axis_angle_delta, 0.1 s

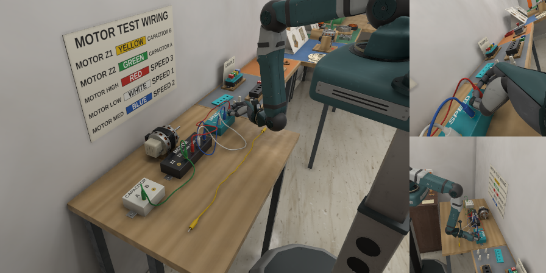R 556 -46 899, 84 46 -29, 48 -88 -1, 0, tips 19 36 106, 18 58 108, 6 46 63. Camera -113 794 1492, 57 -60 -56, -72 -69 0

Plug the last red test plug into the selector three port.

position: -0.1 0.1 -0.5; rotation: 0.65 0.76 0.00 0.4; gripper: 0.0; thumb: 0.1 1.6 -0.9; index: 0.4 -1.7 -1.1; middle: 0.0 0.0 0.0
